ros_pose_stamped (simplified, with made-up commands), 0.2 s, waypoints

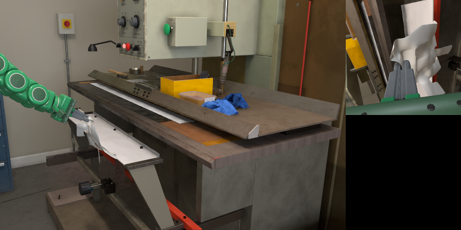R 690 295 941, 86 9 -50, -50 -5 -87, 2. Camera 306 -976 1295, 51 82 -25, 85 -52 1
pose: {position: {x: 0.6904, y: 0.2951, z: 0.9410}, orientation: {x: -0.641, y: 0.583, z: -0.335, w: 0.371}}
gripper: {position: 0.0018}

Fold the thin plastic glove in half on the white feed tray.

pose: {position: {x: 0.6860, y: 0.2956, z: 0.9008}, orientation: {x: -0.645, y: 0.580, z: -0.335, w: 0.368}}
gripper: {position: 0.0049}
